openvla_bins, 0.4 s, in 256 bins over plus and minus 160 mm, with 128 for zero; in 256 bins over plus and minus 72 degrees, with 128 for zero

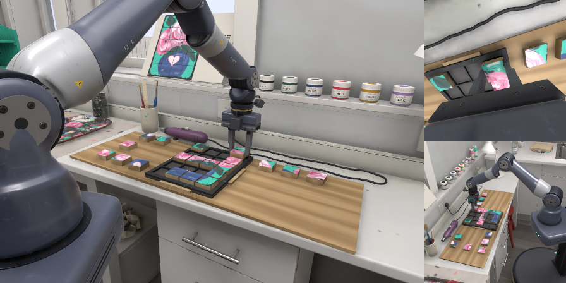R 86 25 869, -1 93 36, 87 19 -46, 44. Base. Camera 381, 1 -94 -35

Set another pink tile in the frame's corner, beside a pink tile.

128 131 129 128 128 128 79 128 128 128
